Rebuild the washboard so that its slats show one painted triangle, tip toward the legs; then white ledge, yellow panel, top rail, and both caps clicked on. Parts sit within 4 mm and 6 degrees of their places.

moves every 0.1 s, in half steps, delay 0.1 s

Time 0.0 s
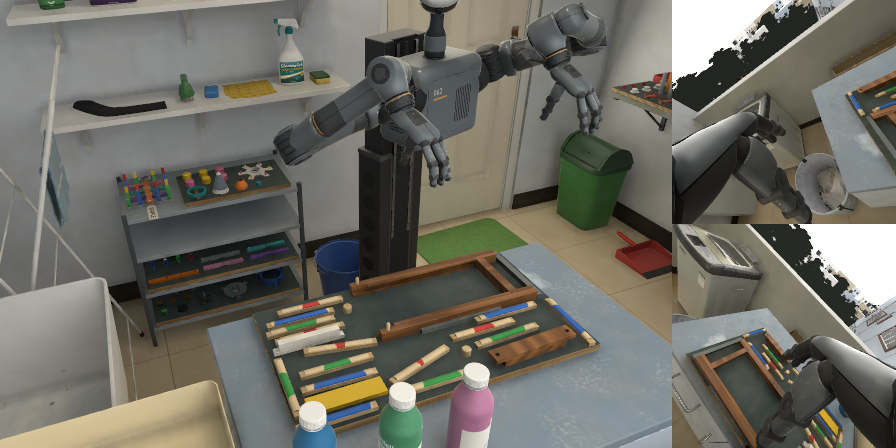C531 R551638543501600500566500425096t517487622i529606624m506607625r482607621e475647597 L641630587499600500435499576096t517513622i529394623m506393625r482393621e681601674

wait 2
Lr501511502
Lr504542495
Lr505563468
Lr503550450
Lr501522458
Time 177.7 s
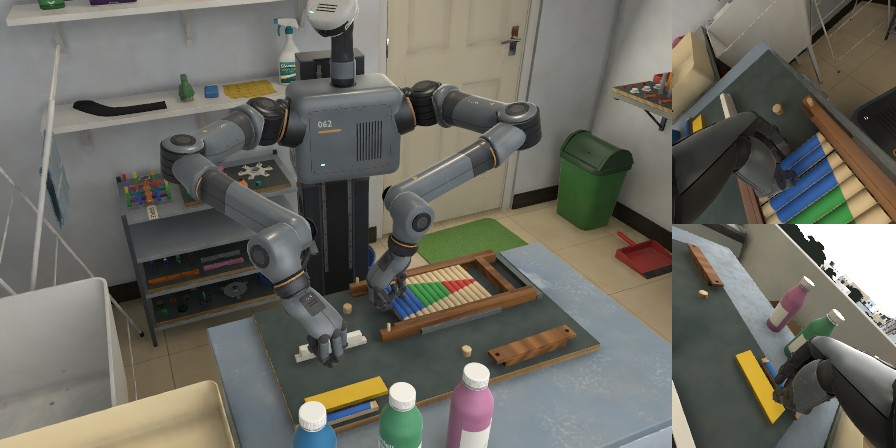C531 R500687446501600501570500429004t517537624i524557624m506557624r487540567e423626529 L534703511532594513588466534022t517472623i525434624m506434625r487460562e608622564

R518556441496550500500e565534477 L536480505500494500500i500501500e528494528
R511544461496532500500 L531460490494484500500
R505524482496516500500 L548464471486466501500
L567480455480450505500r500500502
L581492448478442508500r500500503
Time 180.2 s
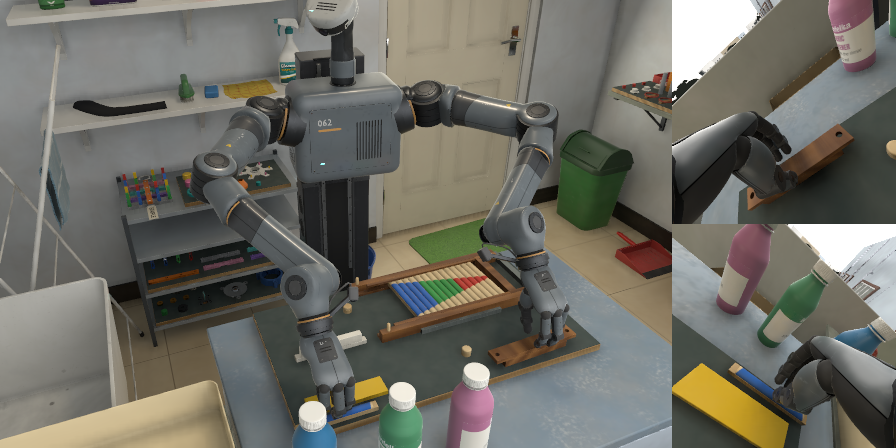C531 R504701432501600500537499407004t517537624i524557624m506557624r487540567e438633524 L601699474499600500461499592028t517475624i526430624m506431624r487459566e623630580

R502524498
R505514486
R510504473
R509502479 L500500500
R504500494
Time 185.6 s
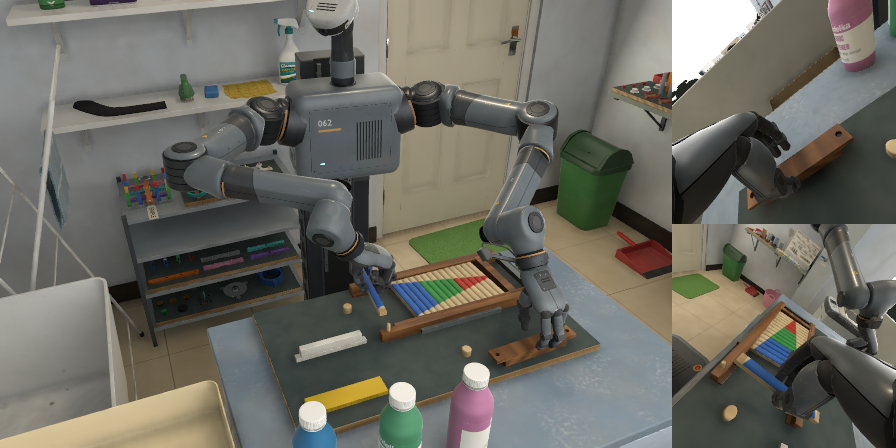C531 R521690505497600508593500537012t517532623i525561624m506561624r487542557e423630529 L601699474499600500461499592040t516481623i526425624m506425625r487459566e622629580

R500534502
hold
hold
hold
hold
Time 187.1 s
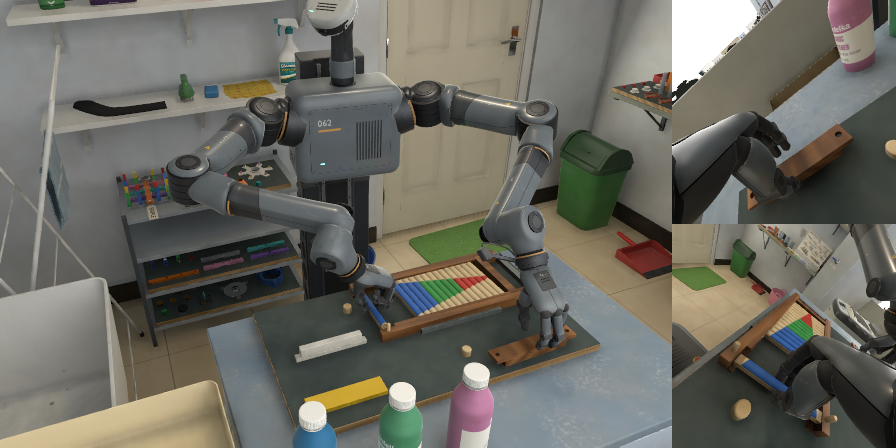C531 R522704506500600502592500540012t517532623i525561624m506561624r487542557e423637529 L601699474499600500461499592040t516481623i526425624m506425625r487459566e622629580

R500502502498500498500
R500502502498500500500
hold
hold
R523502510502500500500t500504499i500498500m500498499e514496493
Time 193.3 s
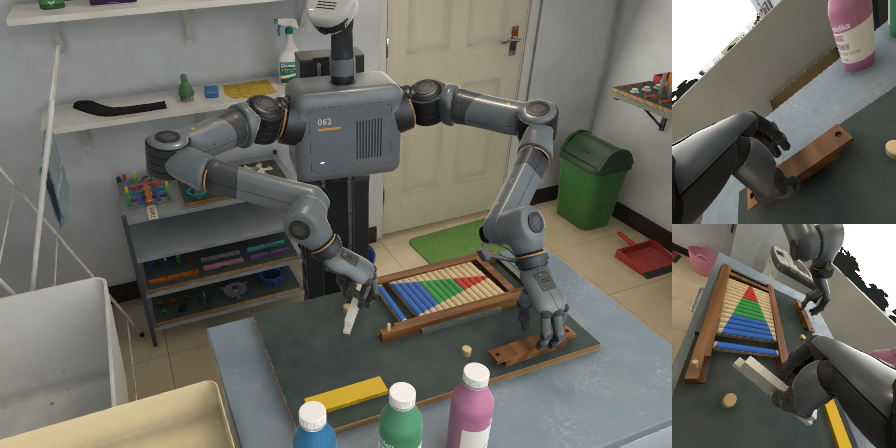C531 R514690496498600506599503485009t517532623i525559624m506558625r486542557e412625536 L601699474499600500461499592040t516481623i526425624m506425625r487459566e622629580

R535502544506432498500
R529508538506442498500
R520516527506460498500
R511518515504476500500
hold
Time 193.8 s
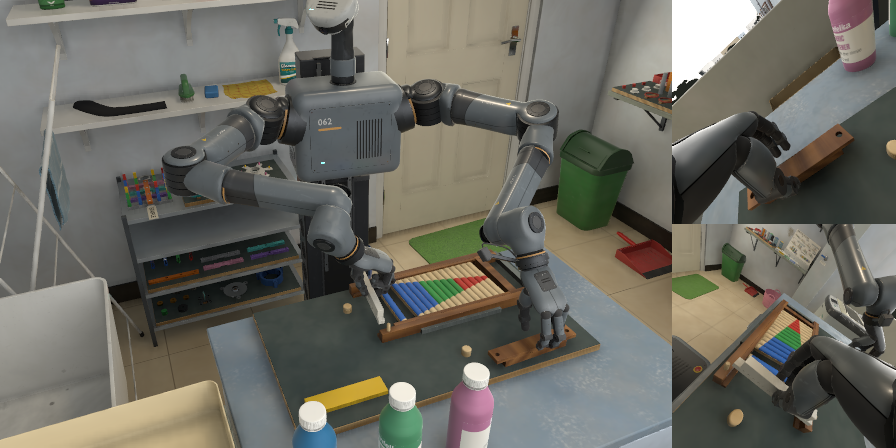C531 R521693506497600509593500536009t517532623i525559624m506558625r486542557e422632530 L601699474499600500461499592040t516481623i526425624m506425625r487459566e622629580

R500502502500498500500
hold
hold
R500498500
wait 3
R502502502498496496500
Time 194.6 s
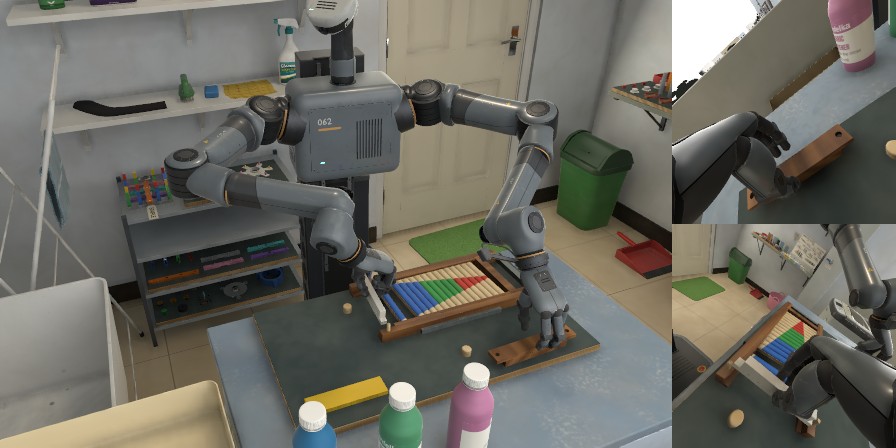C531 R522693506497600509593500538009t517532623i525559624m506558625r486542557e423633529 L601699474499600500461499592040t516481623i526425624m506425625r487459566e622629580

R502506502496492494500
R502512502496494496500
R500516500
R500516498500498500500
R502514494t500511497i500495499m500495498r500501499
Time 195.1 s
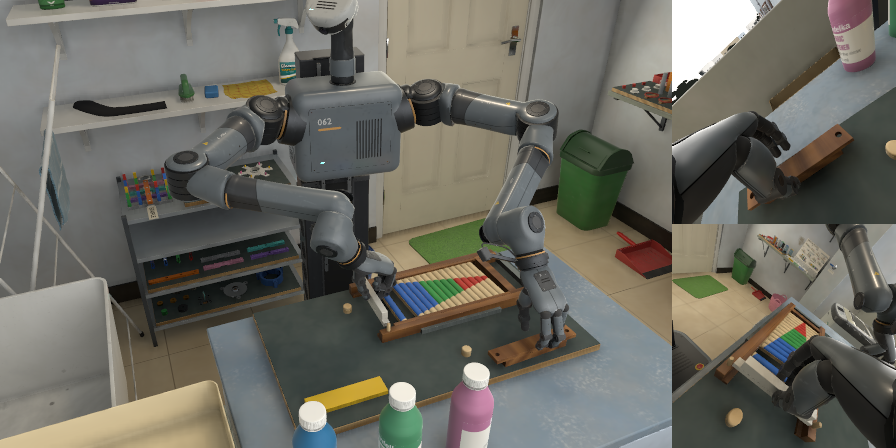C531 R522696506499600506591498541009t517532623i525559624m506558625r486542557e423635529 L601699474499600500461499592040t516481623i526425624m506425625r487459566e622629580

R502516498496500498500e498498500
R500518502492500497500
R496516504490500497500
R496516504490500497500
R498512504494500496500
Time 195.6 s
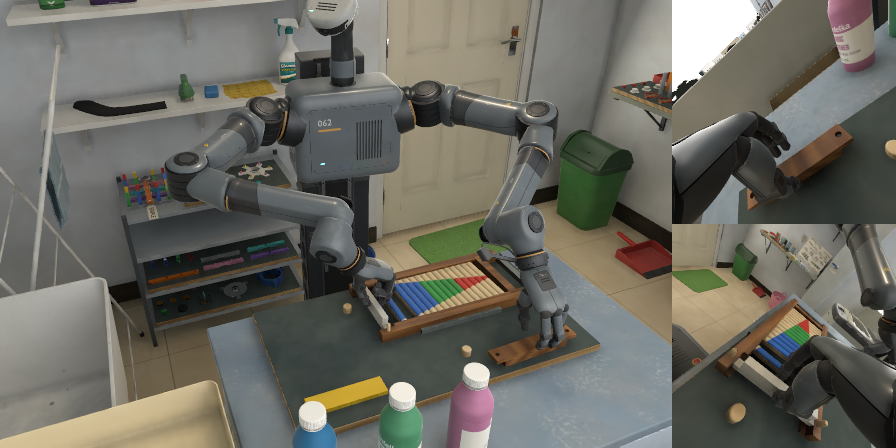C531 R522700506501600501591498542009t516533623i525559625m506558625r486543556e422635530 L601699474499600500461499592040t516481623i526425624m506425625r487459566e622629580

hold
hold
hold
hold
R523502508500502500500
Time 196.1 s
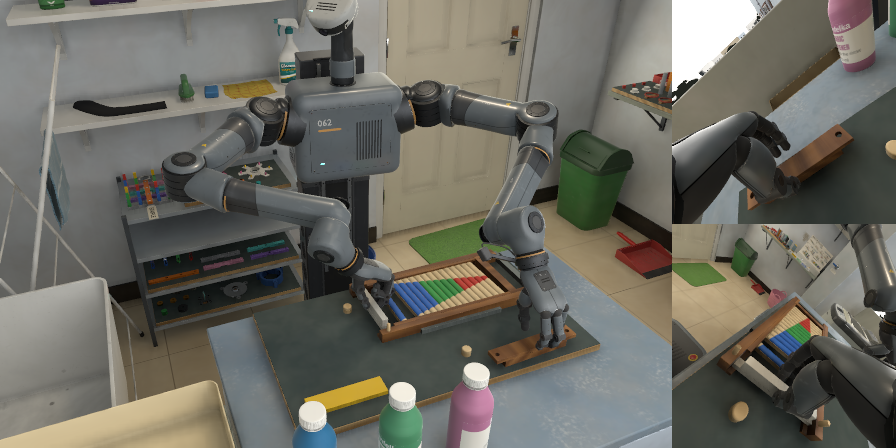C531 R522701506503600498591498542009t516533623i525559625m506558625r486543556e421636530 L601699474499600500461499592040t516481623i526425624m506425625r487459566e622629580

R545502519
R558502524500502500500
R560502524500504500500
R547502519
R533502512e525498490
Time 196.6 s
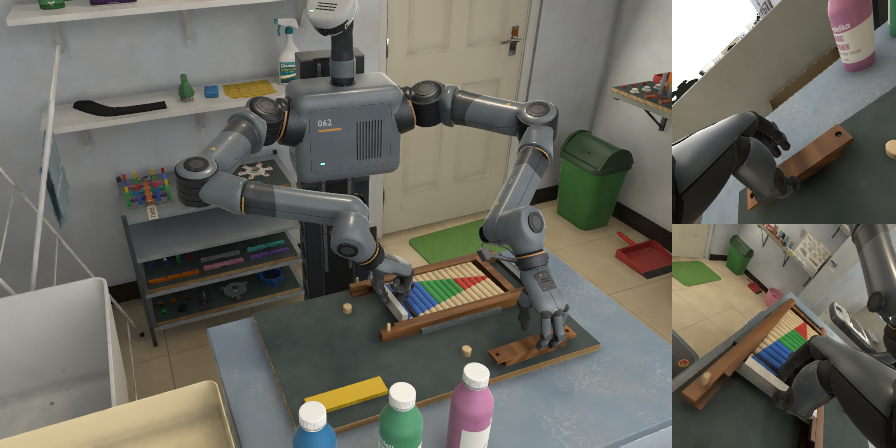C531 R534701511502600498592498540009t516533623i525558625m506558625r486543556e428637527 L601699474499600500461499592040t516481623i526425624m506425625r487459566e622629580

R519502507
hold
hold
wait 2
R500504502t502510497i500498499m500496498
Rt501504499i500499499m500499499
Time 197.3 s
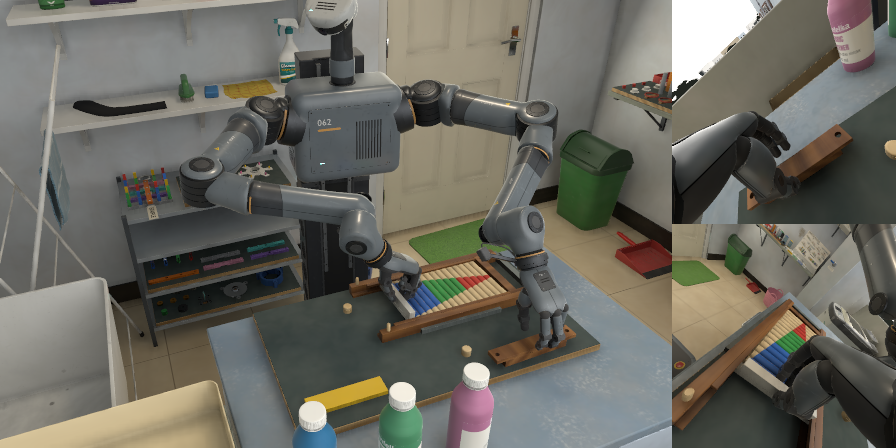C531 R537701512503600498592498539009t515532624i524557624m506558625r486543556e431637526 L601699474499600500461499592040t516481623i526425624m506425625r487459566e622629580

Rt500499500i500501500m500501500
R498498502t500499500m500501500
R488476501502508500500t500499500i500502501m500502500
R472456496502518500500t500498500i500503500m500503500
R437460492502542500500t500495500i501506500m500506500r500499501
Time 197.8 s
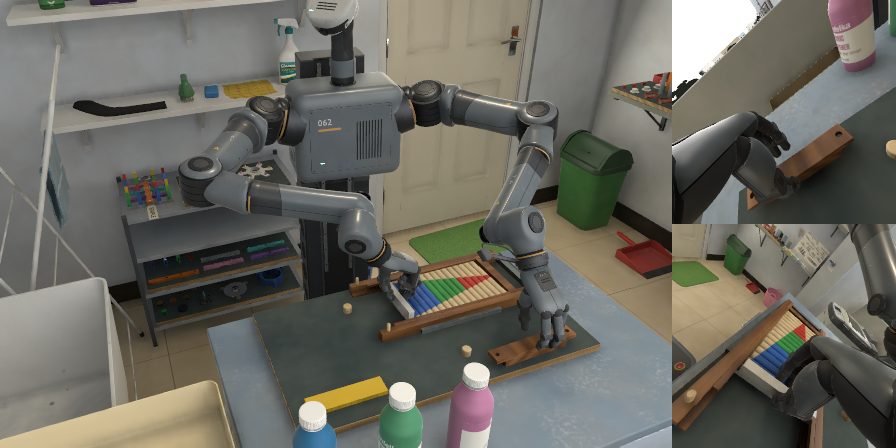C531 R536700512503600499593498537013t516530624i525559625m506560625r486543556e429636527 L601699474499600501461499592040t516481623i526425624m506425625r487459566e622629580

R405480491502562502500t501498500m500506500r500499505
R389498490502572502500i500504500r500499505
R397512491502568500500i500502500r500499505
R430528497502548500500r500499505
R464542499502526502500r500499504e477504522
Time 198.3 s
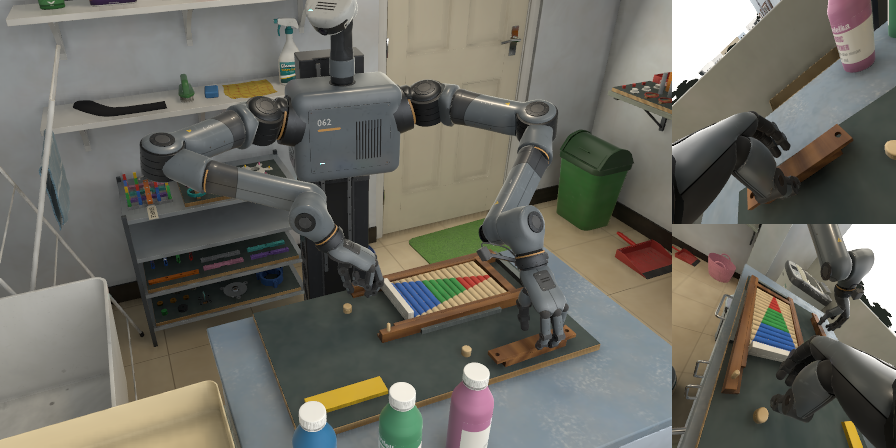C531 R512695509501600500599499484022t516527624i525565624m506566625r487542561e406627541 L601699474499600500461499592040t516481623i526425624m506425625r487459566e622629580

R488530499502510502500r500499504
R498512498
R500502500500500500500
hold
hold
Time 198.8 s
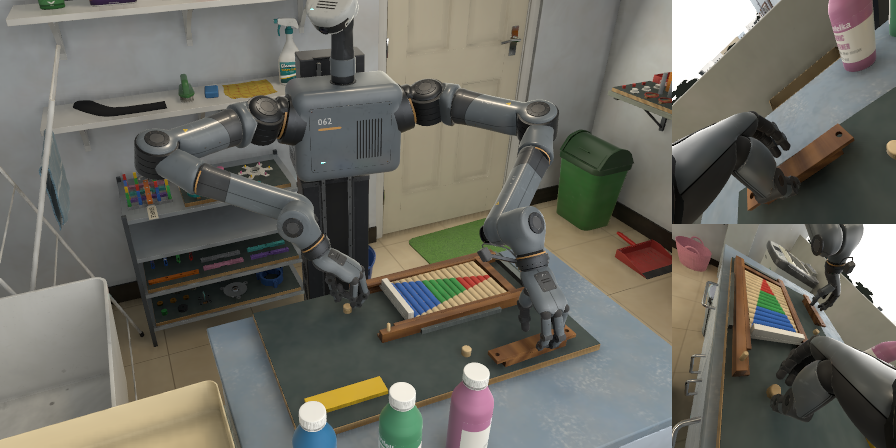C531 R507701509501600501596500472022t516527624i525566624m506566625r487540567e403628544 L601699474499600501461499592040t516481623i526425624m506425625r487459566e622628580

R500500500
hold
hold
R500514500t500498500i500503500m500502500
R500526500t500497500i500504500m500503500
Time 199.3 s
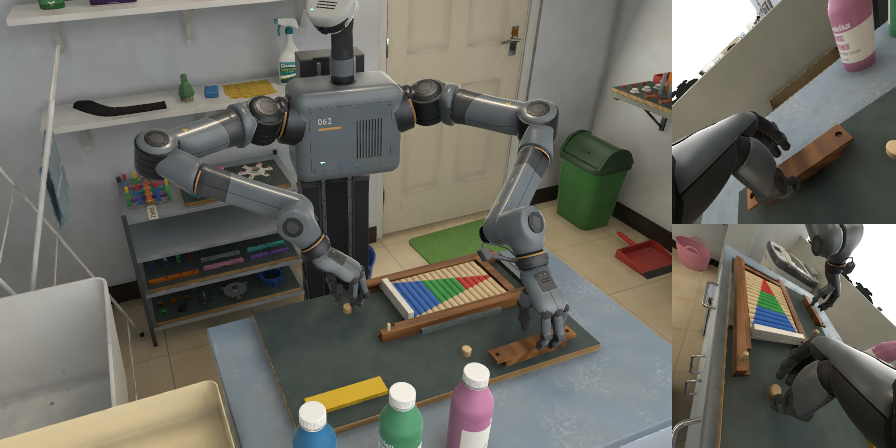C531 R507701509501600501596500472023t516527624i525566624m506566625r487540567e403628544 L601699474499600500461499592040t516481623i526425624m506425625r487459566e622628580

R500530502
R500526500498500500500
R500516500
hold
hold
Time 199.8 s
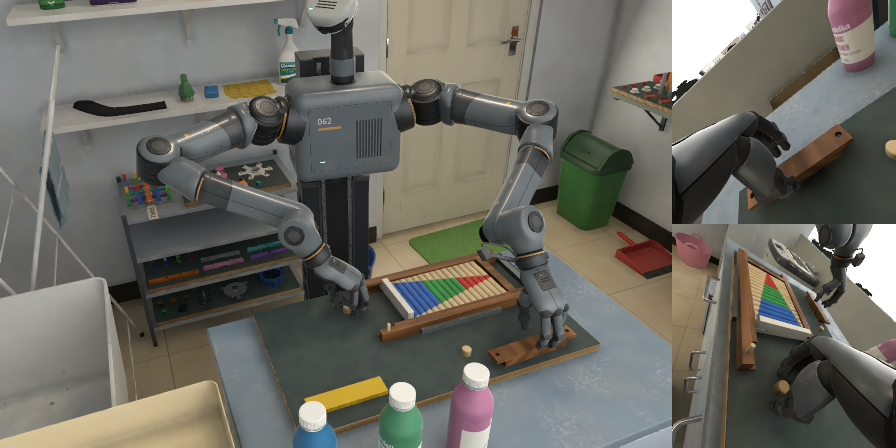C531 R508707509500600500596500472029t516524624i526570624m506569625r487540567e403632544 L601699474499600500461499592040t516481623i526425624m506425625r487459566e622628580

Rt501500500
Rt501504500i500498500m500497500
R498502500t501510500i499492500m500491500
R498496500t501512500i499489500m500489500
Rt501506499i500498500m500498499r500500499
Rt501508498i500498499m500497498r500500497
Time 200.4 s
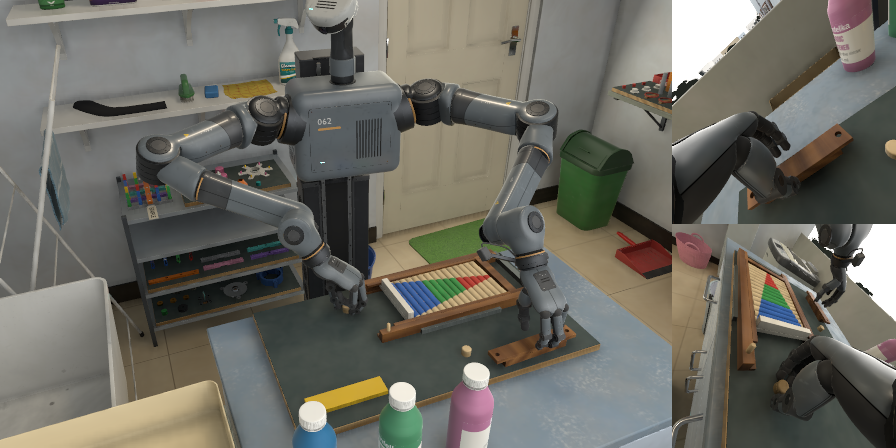C531 R507707509500600500596500472020t516527624i525565625m506564625r487540567e403631544 L601699474499600500461499592040t516481623i526425624m506425625r487459566e622628580

Ri500497499m500497498
Rr500500497
Ri500496499m500496499r500500497
R498500500i500496499r500500497
R486502495t500507498r500500497
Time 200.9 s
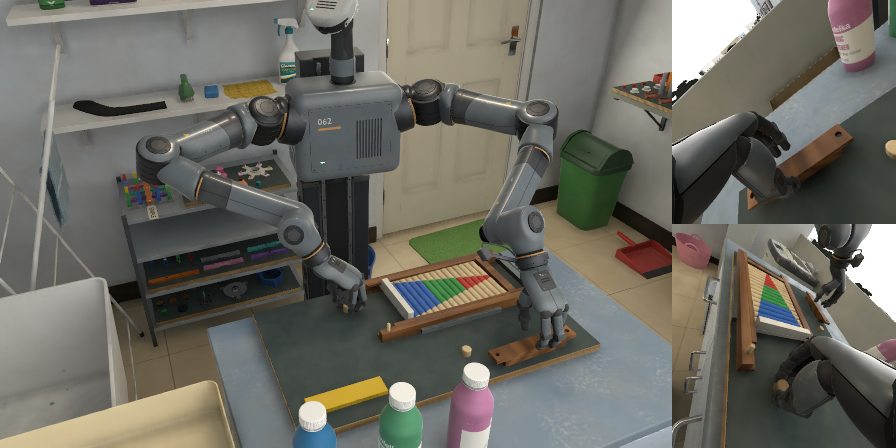C531 R507706509501600500596500472013t517533623i525563625m506561624r487540563e403631544 L601699474499600500461499592040t516481623i526425624m506425625r487459566e622628580

R475502490r500500497
R481502493
Rr500501498
hold
R500500500
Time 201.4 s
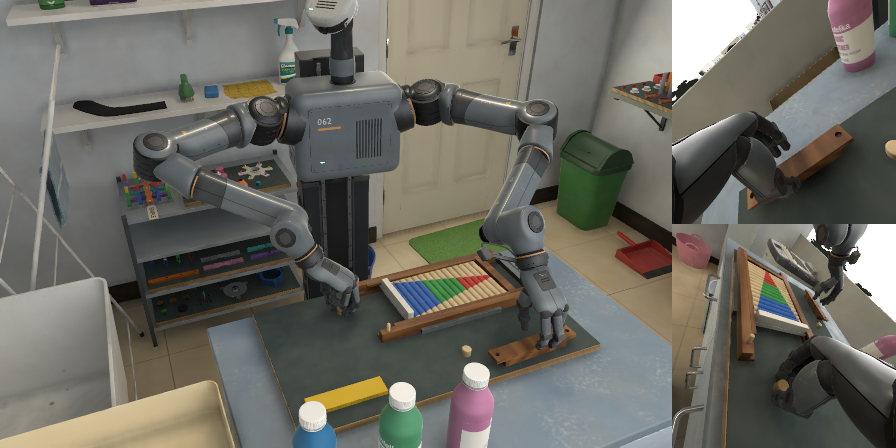C531 R504707508501600500596499472012t517533623i525563625m506561624r487541559e401630545 L601699474499600500461499592040t516481623i526425624m506425625r487459566e622628580

Rt500505499i500497499m500497499r500501499
Rt500502500i500499500m500499500r500500499
Rt500499500i500501500m500501500r500499501
Rt500499500i500502500m500501500r500499501
Rt500498500i500502500m500502500
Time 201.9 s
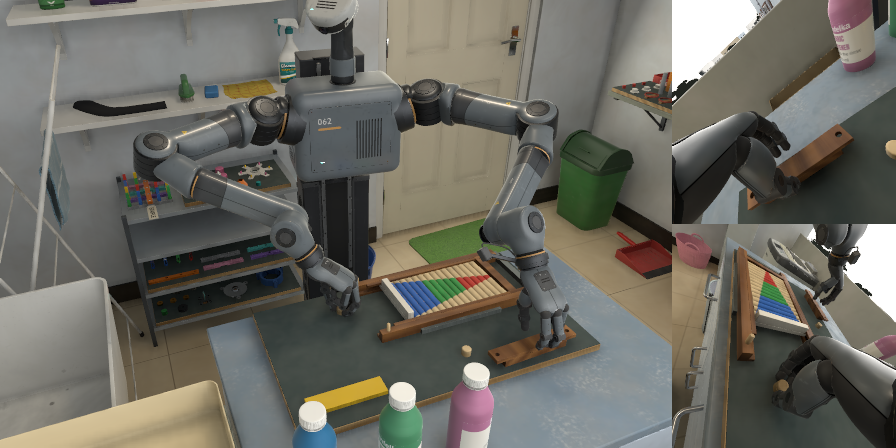C531 R504707508501600500596499472014t517532624i525563625m506562625r487541557e401630546 L601699474499600500461499592040t516481623i526425624m506425625r487459566e622628580

Rt500498500i500503500m500503500
Rt500493500i501505500m500506500r500500501
Rt500492500i500505500m500506500r500500505
Rt500492500r500499506
Rt500494500r500500506
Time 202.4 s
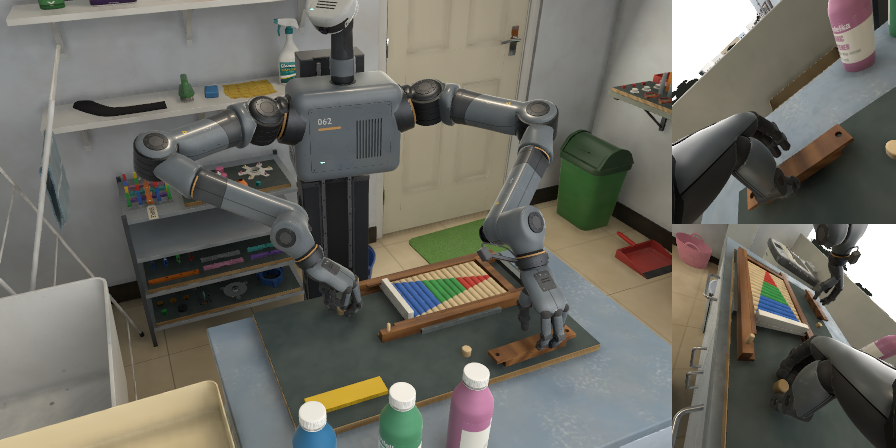C531 R504707508501600500596499472026t517526623i525569625m506568625r487541560e401630545 L601699474499600500461499592040t516481623i526425624m506425625r487459566e622628580

Rt500499500i500501500
Rt500502500r500500502
R500496500i500501500
R500472498r500500501
R501452488500504500500i500499500
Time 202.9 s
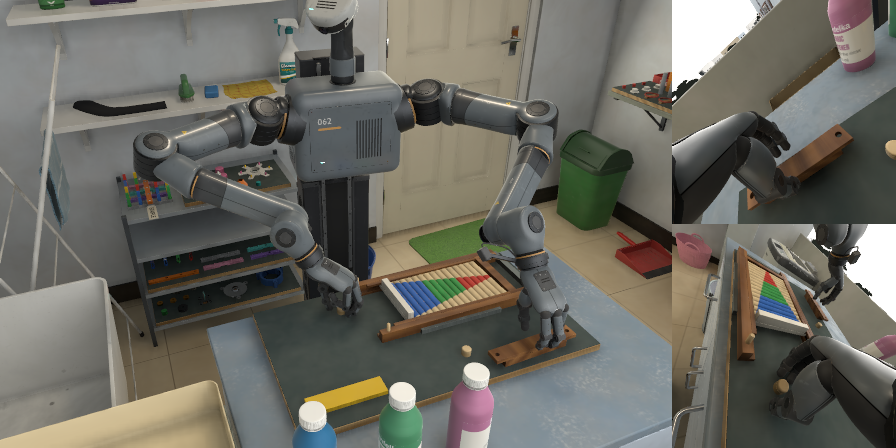C531 R504706508501600500596499472030t517523623i526570625m506570625r487540566e401630546 L601699474499600500461499592040t516481623i526425624m506425625r487459566e622628580

R503460454500520500500i500499500
R504478416500534500500
R507494397502542500500
R506500391502544500500e537518463
R506500393500544500500
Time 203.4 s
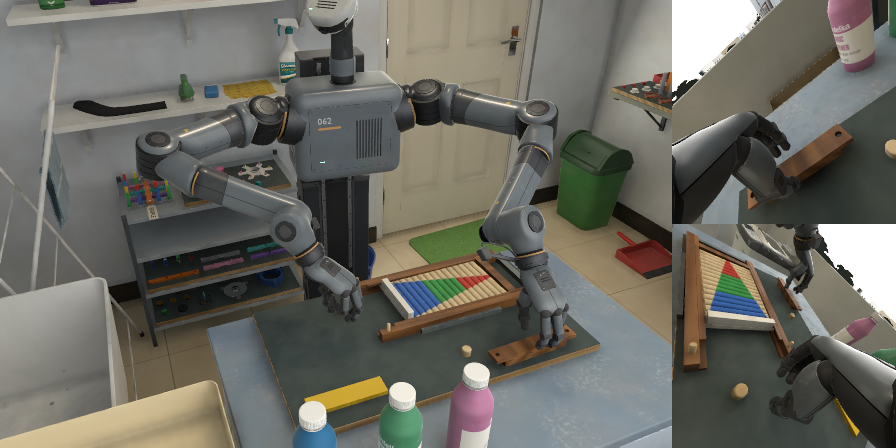C531 R504699495500600501590500456029t517524623i526570625m506570625r487540567e405629542 L601699474499600500461499592040t516481623i526425624m506425625r487459566e622628580

R504498393498546500500
R504498393498546502500
R504500393498546502500
R506500393498544500500e564516463
R505502397498542500500
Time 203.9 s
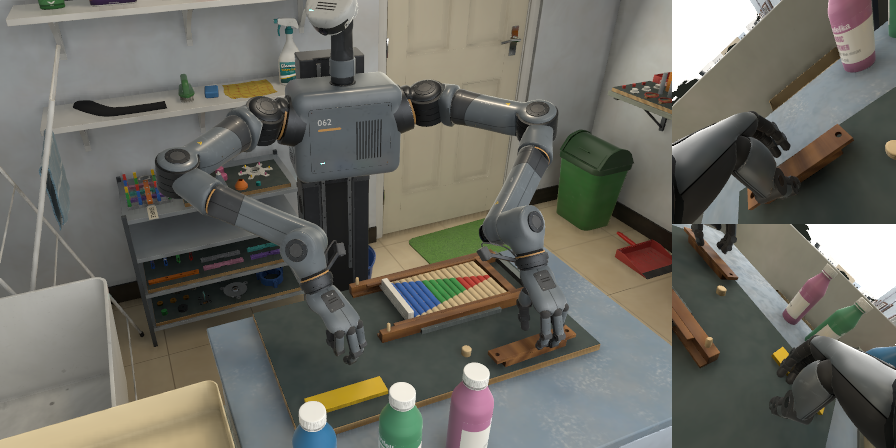C531 R507698463500600502560502420029t517524623i526570625m506570625r487540567e418635532 L601699474499600500461499592040t516481623i526425624m506425625r487459566e622629580

R504512421498534502500
R503520452498522502500
R500514478
hold
hold
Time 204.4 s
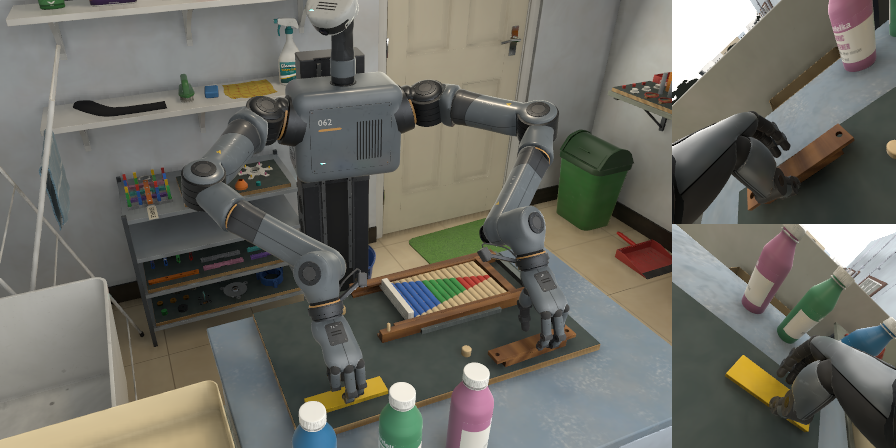C531 R508701445500600503537503407029t517524623i526570625m506570625r487540567e431639526 L601699474499600500461499592040t516481623i526425624m506425625r487459566e622629580

R498500500
hold
hold
hold
R500502500t500494500i501506500m500506500
Rt500490500i501509500m500509500
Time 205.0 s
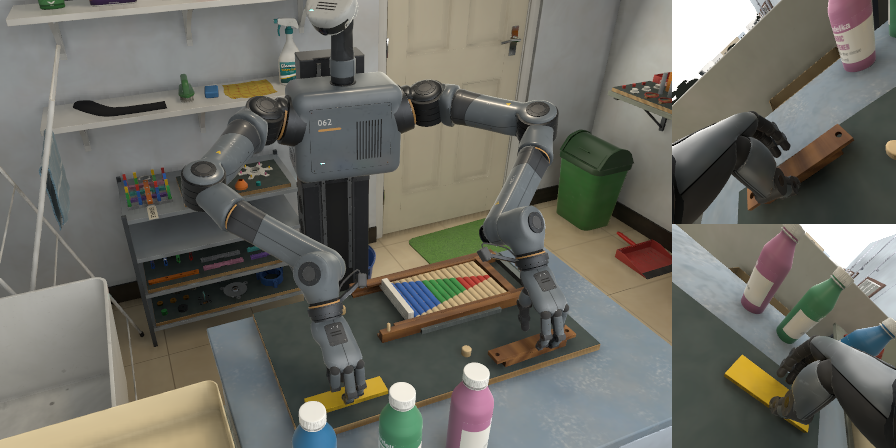C531 R508702445500600502537502407029t517524623i526570625m506570625r487540567e431639526 L601699474499600500461499592040t516481623i526425624m506425625r487459566e622629580

R500504500i501508500m500508500
R500506500
R500514502
R500522502
R500524500
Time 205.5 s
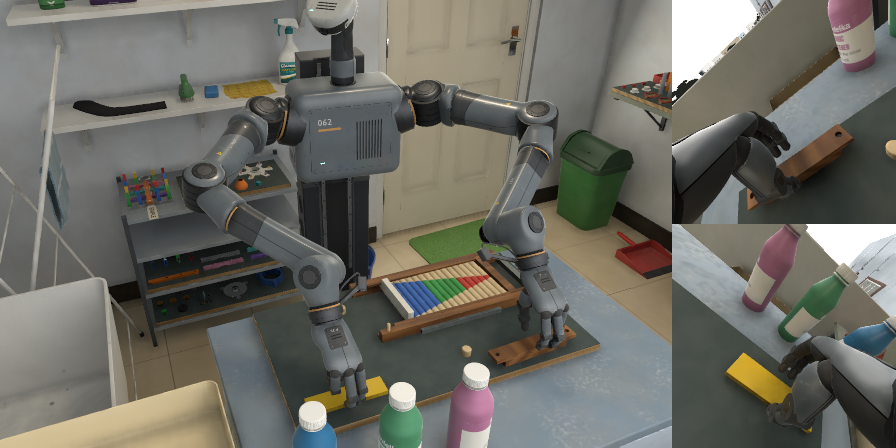C531 R508704445500600502537502407048t517514623i526579625m506579625r487540567e431640526 L601699474499600500461499592040t516481623i526425624m506425625r487459566e622629580

R500522500
R500512500
hold
R498508502500502500500
hold
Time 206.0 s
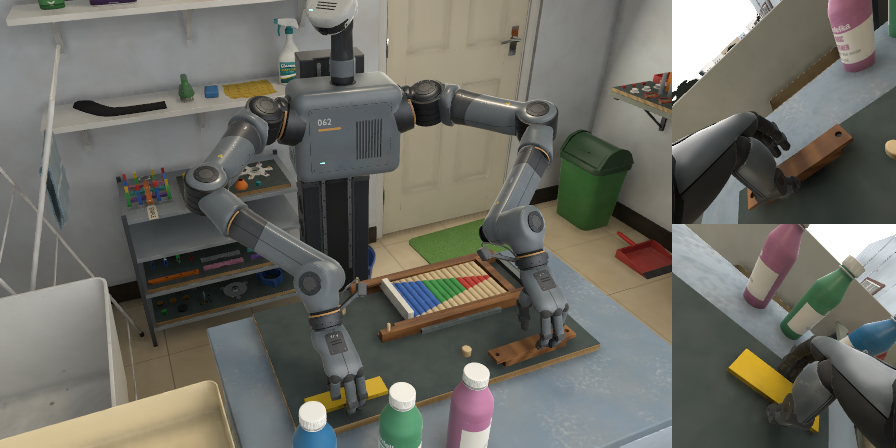C531 R508707444500600502537501407048t517514623i526578624m506579625r487540567e432642527 L601699474499600500461499592040t516481623i526425624m506425625r487459566e622629580

Ri500501500
R498506500t500504500i500498500m500497500
R500504500t500506500i500495500m500495500
R500500500
Rt500504500i500495500m500495500
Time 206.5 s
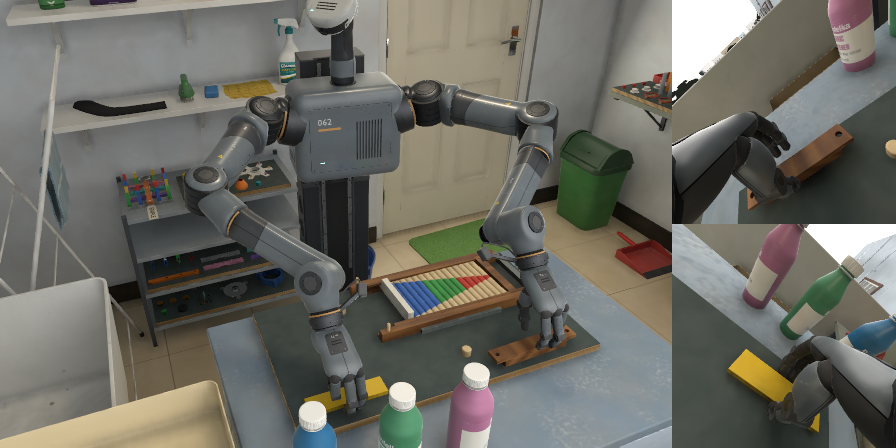C531 R508707444501600501536501407044t517517623i526578625m506577625r487540567e432642527 L601699474499600500461499592040t516481623i526425624m506425625r487459566e622629580

Rt500504500i500495500m500496500
Rt500499500i500499500m500499500
Rt500504499m500498499r500500499
Rt501508499i500498500m500497499r500500497
R498496500
R498476500i500496499m500495499r500500497
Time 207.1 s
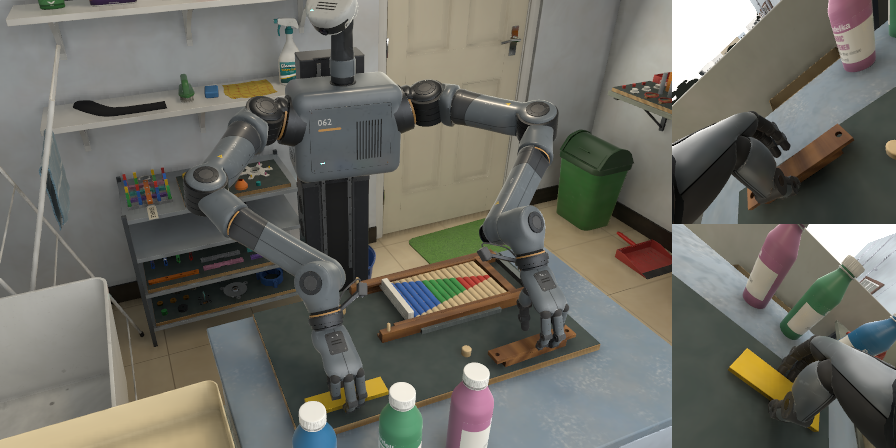C531 R508707444500600502536501407037t517520623i526574625m506574625r487541565e432642527 L601699474499600500461499592040t516481623i526425624m506425625r487459566e622629580

R500450500500498500500t500507499i500495499r500500497
R505426508500494500500r500500497e488462499
R505420520500486500500r500500497e480454501
R512448549502464500500
R515482577504444500500r500501497
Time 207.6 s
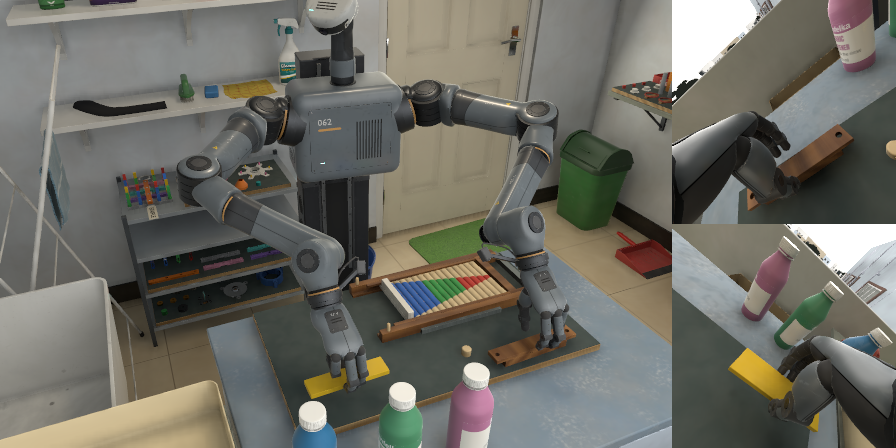C531 R508693446500600501542501409036t517521624i526573624m506573625r487541561e429635527 L601699474499600501461499592040t516481623i526425624m506425625r487459566e622629580

R518496587506436500500
R520500589506432500500
R522500591506432500500r500501498
R522500591506432500500
R522500591506432498500
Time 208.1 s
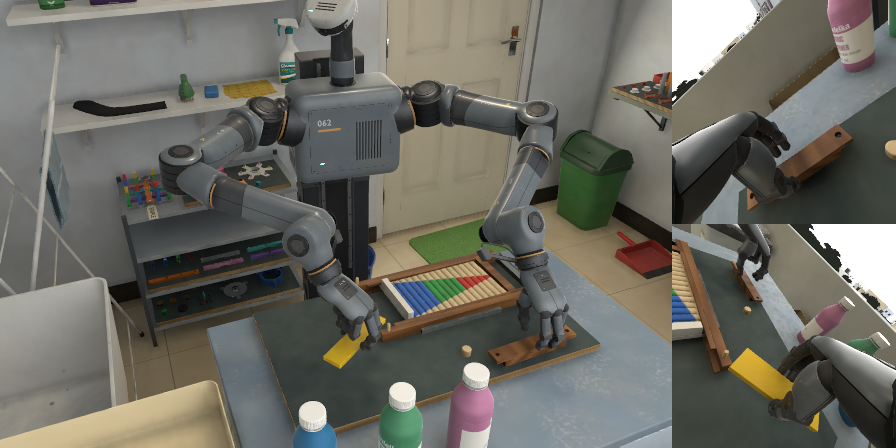C531 R512691467499600504582503442036t517521624i526573624m506573625r487542558e419631531 L601699474499600500461499592040t516481623i526425624m506425625r487459566e622629580

R520500589506432498500
R520500591506432498500
R522500591508432497500e514510493
R522506589508434497500e517510491
R520514581506440498500
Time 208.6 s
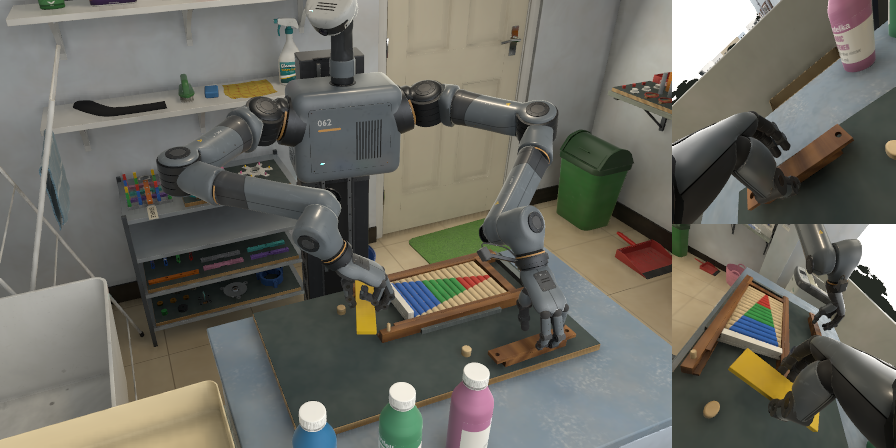C531 R518690494497600506600502509036t517521624i526573624m506573625r486542556e419633531 L601699474499600501461499592040t516481623i526425624m506425625r487459566e622629580

R512530553506462500500
R505540520504486500500
R500530504
hold
hold
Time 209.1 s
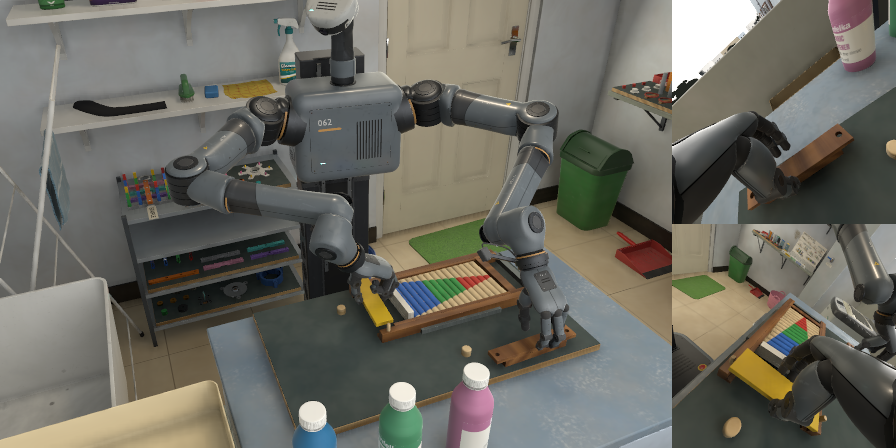C531 R521697506497600508593500538036t517521624i526573624m506573625r486542556e423638530 L601699474499600500461499592040t516481623i526425624m506425625r487459566e622629580

hold
hold
hold
R500510500498498500500 L500510500
R500518500496496500500 L500522500
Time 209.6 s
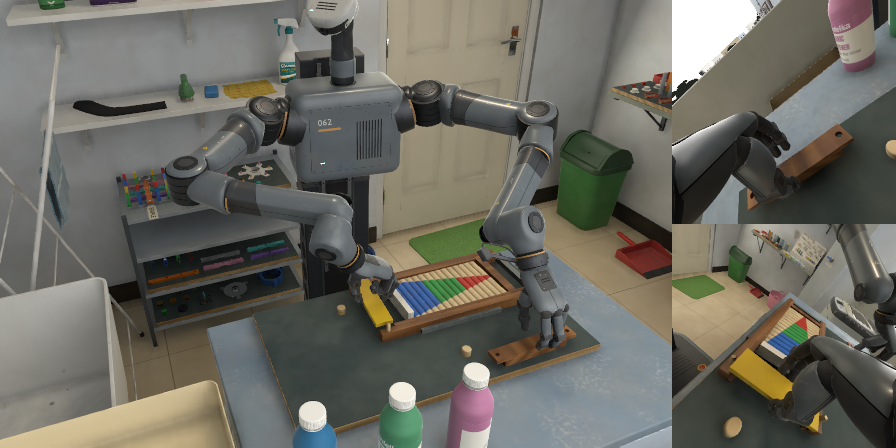C531 R521697506497600508593500537036t517521624i526573624m506573625r486542556e423638530 L601699474499600500461499592040t516481623i526425624m506425625r487459566e622629580

R502518498 L500526500
R504514494498500500500 L500524500
R502516496496500498500
R498518500492500497500 L500504500
R496518502488500495500
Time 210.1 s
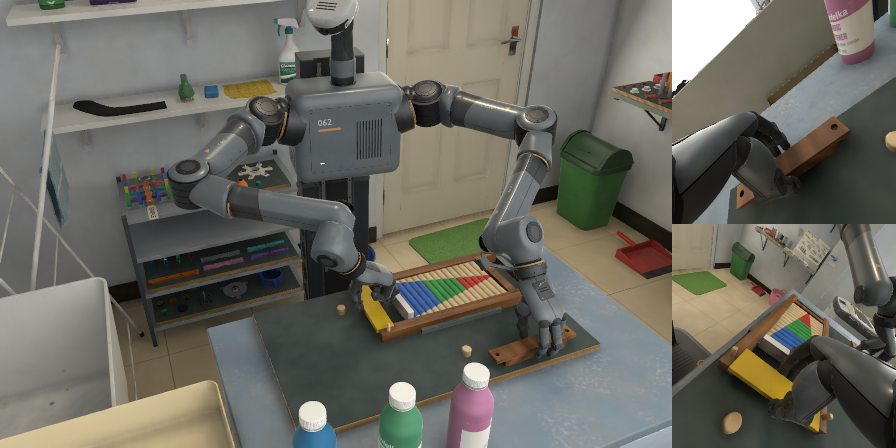C531 R521702505497600506592501539036t517521624i526573624m506573625r486542556e423640530 L601705474499600501461499592040t516481623i526425624m506425625r487459566e622632579

R498516504490500495500
R500510504494500496500 L500500500
hold
hold
hold
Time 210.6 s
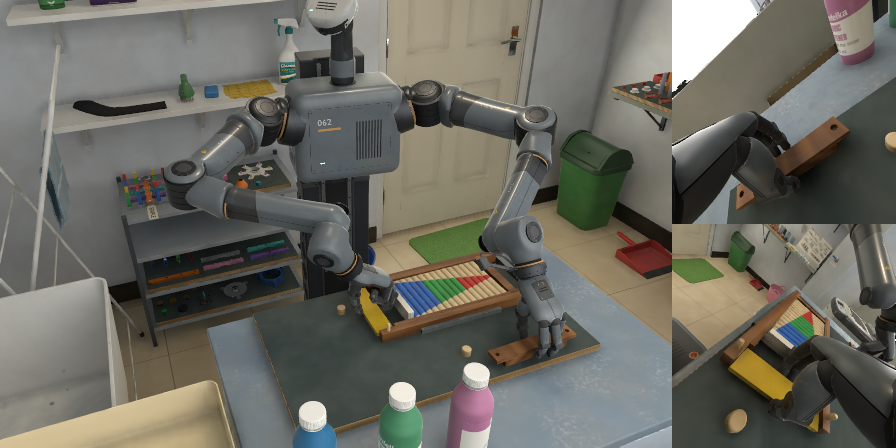C531 R521705506501600498592500539036t517520624i526573624m506573625r486542556e421641531 L601705474499600500461499592040t516481623i526425624m506425625r487459566e622632579

hold
R496500500504500494500t500504500i500499500m500498500 Lt500494500i500504500m500505500
R494498498507500485500t499500500i500499500m500499500
R492496499510500477500t500499500i500501500m500501500 Lt500494500i500504500m500505500
R492494499514500471500t500498500i500502500m500502500e477516518 Lt500496500i500504500m500505500
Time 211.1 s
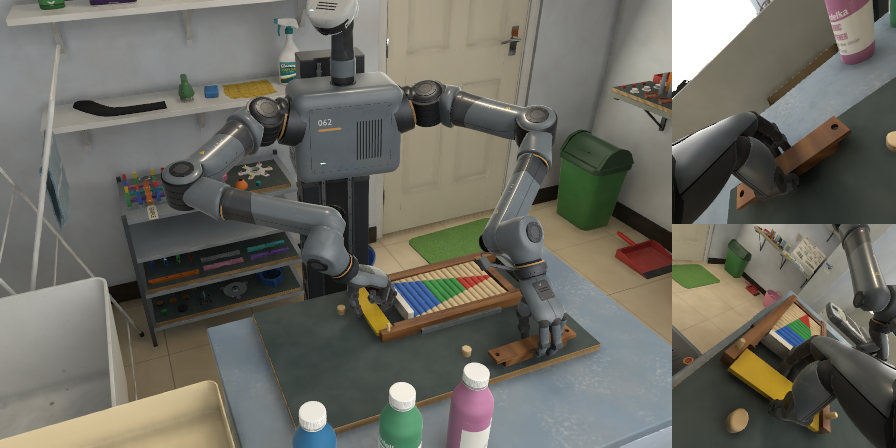C531 R521704506508600502592492539038t516519624i526573625m506573625r486542556e419642533 L601705474499600500461499592031t517477624i526429624m506429625r487459566e622632579

R490494497514500469500t501498500i500503500m500503500 Lt500501500i500504500m500501500
R490494497514500469500t500497500i500504500m500504500r500500501 Lt500499500i500499500
R492494499514500471500t500496500m500504500r500499505 Lt501494499i500501500m500503499
R494494498514500471500i500502500r500498507 L500498500t501488497i500503499m500505498r500500497
R498496500514500471500r500498507 Lt501486497i500506499m500507498
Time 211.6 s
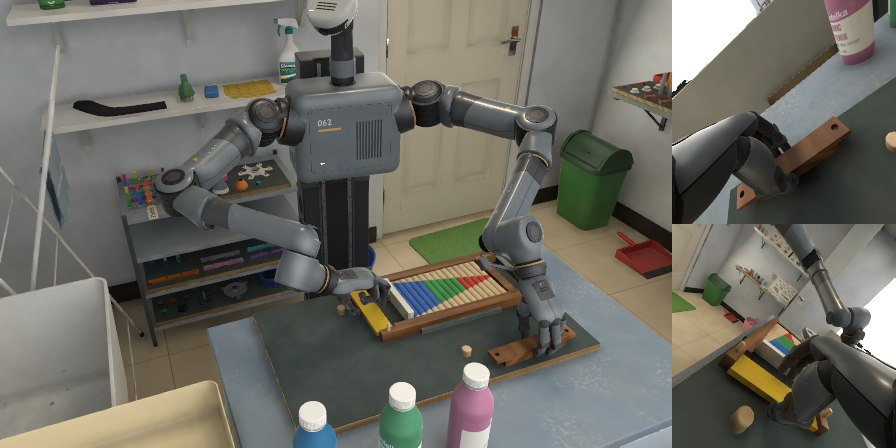C531 R519702505533593513586464536045t516516624i526578625m506578625r487542558e413649538 L601705474499600500461499592030t516476624i526430625m506430625r487459566e622632579

R504496502512500473500i500501500r500499505 Lr500500497
R523498510507500483500r500500503 Li499507499r500500497
R543500519r500500502 L500494502
R548500521e519502487 L500472502r500500497
R539498515e517498487 L498444502500502500500
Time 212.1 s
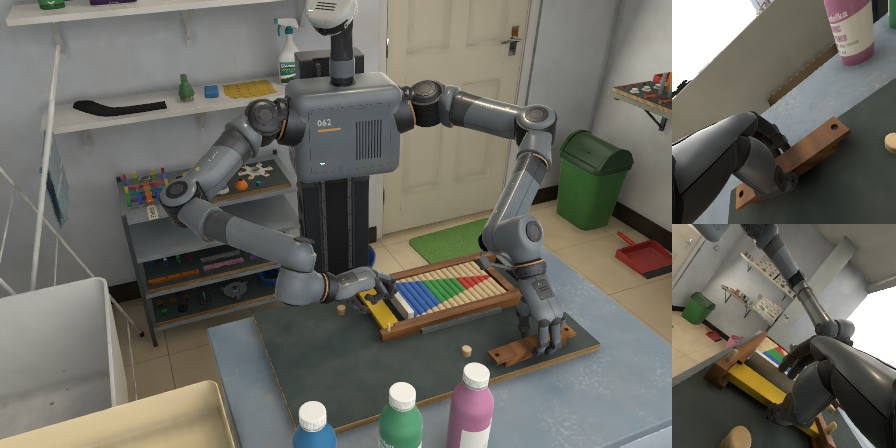C531 R526701508550584521578446532048t516514624i526579625m506579625r487540566e415657540 L601704474499600501461499592027t516475623i526431625m506431625r487459561e622632580

R523498508e510500493 L482424505500510500500m500507498r500499497
R506496504e502498498 L463420513500520500500
R500476502 L434446527500536500500
R500450502t501502499 L410478536500550500500r500499498
R502426500 L401496539500556500500
